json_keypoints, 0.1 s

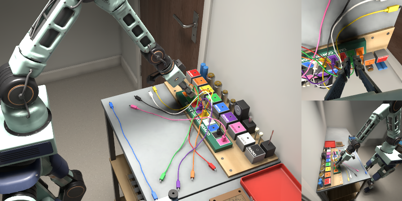R 631 77 75, 57 6 -82, -9 100 1, 11. Base. Camera 159 -909 1009, 22 71 -67, 95 -30 0
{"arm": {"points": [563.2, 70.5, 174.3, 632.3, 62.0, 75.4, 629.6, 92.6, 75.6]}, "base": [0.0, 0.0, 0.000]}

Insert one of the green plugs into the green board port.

{"arm": {"points": [563.2, 70.6, 167.3, 631.8, 67.3, 68.4, 630.1, 87.3, 68.6]}}
